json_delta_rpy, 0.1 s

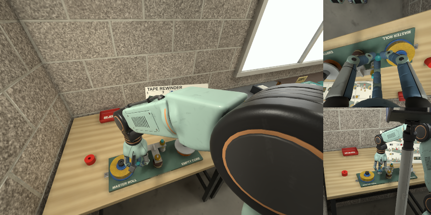R 371 284 112, 0 -1 -100, 49 87 -1, 10, tips 0 -12 147, 14 8 147, -10 6 146. Base. Camera 65 205 619, 81 -5 -58, -6 -100 0

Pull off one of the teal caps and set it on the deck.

{"arm": {"position": {"x": -1.2, "y": 1.9, "z": -18.1}, "rotation": {"roll": 0.2, "pitch": 0.0, "yaw": -0.3}, "grip": 0.00, "thumb": {"thumb_x": 0.0, "thumb_y": 1.1, "thumb_z": -0.7}, "index": {"index_x": -1.1, "index_y": -0.3, "index_z": -0.4}}}
